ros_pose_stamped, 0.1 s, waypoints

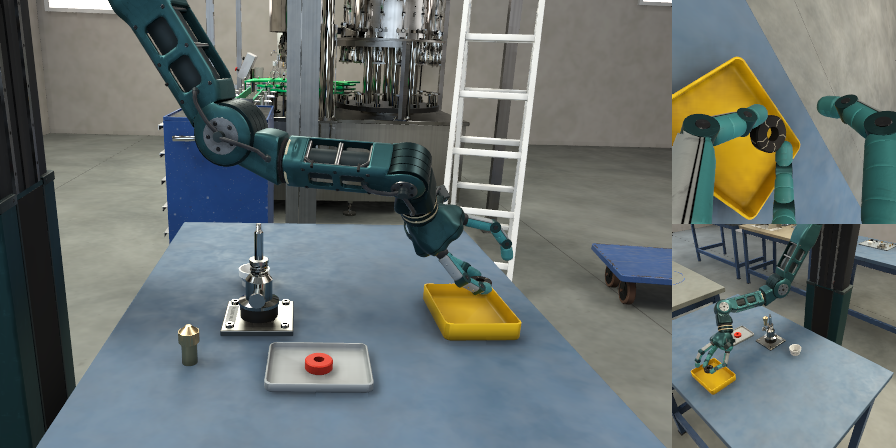R 647 -96 81, 76 -5 -65, 27 -89 38, 50, tips 0 -27 153, 38 22 152, -25 15 153. Base. Camera 275 -930 416, 14 95 -28, 99 -14 3
pose: {position: {x: 0.6475, y: -0.0963, z: 0.0809}, orientation: {x: 0.886, y: 0.206, z: 0.398, w: 0.121}}
gripper: {position: 0.0505}
thumb: {thumb_x: 0.0000, thumb_y: -0.0272, thumb_z: 0.1529}
index: {index_x: 0.0384, index_y: 0.0222, index_z: 0.1525}
middle: {middle_x: -0.0252, middle_y: 0.0145, middle_z: 0.1533}
base: {forward: 0.0000, left: 0.0000, turn_left: 0.000}

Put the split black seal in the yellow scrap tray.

pose: {position: {x: 0.6475, y: -0.0963, z: 0.0365}, orientation: {x: 0.886, y: 0.206, z: 0.398, w: 0.121}}
gripper: {position: 0.0360}
thumb: {thumb_x: 0.0000, thumb_y: -0.0223, thumb_z: 0.1514}
index: {index_x: 0.0384, index_y: 0.0225, index_z: 0.1517}
middle: {middle_x: -0.0182, middle_y: 0.0103, middle_z: 0.1509}
base: {forward: -0.0001, left: 0.0000, turn_left: 0.000}
